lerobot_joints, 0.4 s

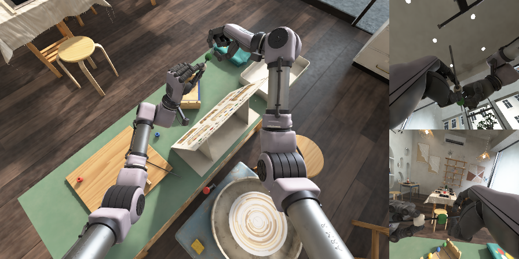R joints 52 -2 71 54 -73 -18, 720 -58 360, 10 66 -74, 75 44 49, 5, tips 15 32 109, 22 61 110, 5 44 74, -11 40 66, -27 38 59. L joints 34 -6 55 147 -66 -124, 650 -17 358, 60 -75 27, 13 -24 -96, 9, tips 15 -28 124, 21 -58 126, 5 -45 62, -12 -43 56, -28 -40 51. Torso joints 555. Base. Head 0 65. Camera 221 0 806, 43 0 -90, 0 -100 0
{"right_j1.pos": 51.7, "right_j2.pos": -2.0, "right_j3.pos": 71.3, "right_j4.pos": 53.7, "right_j5.pos": -73.1, "right_j6.pos": -17.8, "right_grip.pos": 5, "right_thumb_x.pos": 15.2, "right_thumb_y.pos": 32.4, "right_thumb_z.pos": 108.7, "right_index_x.pos": 22.1, "right_index_y.pos": 60.6, "right_index_z.pos": 109.9, "right_middle_x.pos": 5.0, "right_middle_y.pos": 43.6, "right_middle_z.pos": 73.7, "right_ring_x.pos": -11.3, "right_ring_y.pos": 39.9, "right_ring_z.pos": 65.6, "right_little_x.pos": -27.1, "right_little_y.pos": 37.6, "right_little_z.pos": 59.1, "left_j1.pos": 33.9, "left_j2.pos": -5.8, "left_j3.pos": 54.8, "left_j4.pos": 147.1, "left_j5.pos": -66.1, "left_j6.pos": -124.3, "left_grip.pos": 9, "left_thumb_x.pos": 15.0, "left_thumb_y.pos": -28.0, "left_thumb_z.pos": 124.0, "left_index_x.pos": 21.4, "left_index_y.pos": -58.0, "left_index_z.pos": 125.6, "left_middle_x.pos": 5.0, "left_middle_y.pos": -45.4, "left_middle_z.pos": 62.2, "left_ring_x.pos": -11.8, "left_ring_y.pos": -43.1, "left_ring_z.pos": 56.0, "left_little_x.pos": -27.8, "left_little_y.pos": -40.5, "left_little_z.pos": 51.1, "t1.pos": 554.7, "forward.pos": 0.0, "left.pos": 0.0, "turn_left.pos": 0.0, "pan.pos": 0.0, "tilt.pos": 64.6}

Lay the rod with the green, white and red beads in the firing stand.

{"right_j1.pos": 46.2, "right_j2.pos": -3.5, "right_j3.pos": 83.6, "right_j4.pos": 50.8, "right_j5.pos": -77.3, "right_j6.pos": -12.2, "right_grip.pos": 5, "right_thumb_x.pos": 15.1, "right_thumb_y.pos": 32.5, "right_thumb_z.pos": 108.7, "right_index_x.pos": 22.3, "right_index_y.pos": 60.7, "right_index_z.pos": 109.8, "right_middle_x.pos": 5.0, "right_middle_y.pos": 43.6, "right_middle_z.pos": 73.5, "right_ring_x.pos": -11.3, "right_ring_y.pos": 40.0, "right_ring_z.pos": 65.4, "right_little_x.pos": -27.1, "right_little_y.pos": 37.7, "right_little_z.pos": 58.8, "left_j1.pos": 33.9, "left_j2.pos": -5.8, "left_j3.pos": 54.7, "left_j4.pos": 147.1, "left_j5.pos": -66.1, "left_j6.pos": -124.3, "left_grip.pos": 0, "left_thumb_x.pos": 17.8, "left_thumb_y.pos": -40.1, "left_thumb_z.pos": 120.9, "left_index_x.pos": 20.4, "left_index_y.pos": -47.4, "left_index_z.pos": 122.1, "left_middle_x.pos": 5.0, "left_middle_y.pos": -45.4, "left_middle_z.pos": 62.1, "left_ring_x.pos": -11.7, "left_ring_y.pos": -43.2, "left_ring_z.pos": 56.0, "left_little_x.pos": -27.6, "left_little_y.pos": -40.6, "left_little_z.pos": 51.1, "t1.pos": 554.7, "forward.pos": 0.0, "left.pos": 0.0, "turn_left.pos": 0.0, "pan.pos": 0.0, "tilt.pos": 64.6}
